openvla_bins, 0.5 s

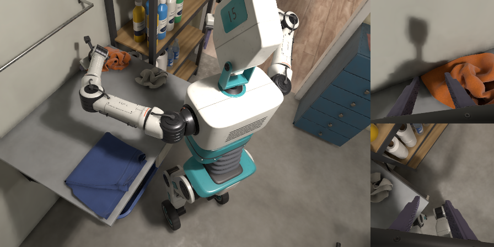R 132 -377 1228, -16 48 87, 99 7 14, 60. L -519 -311 1331, -54 0 84, 67 -60 43, 60. Base. Camera 1201, 12 -54 -83

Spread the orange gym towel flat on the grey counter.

128 128 128 128 128 128 119 127 133 136 128 128 128 120 128 128 128
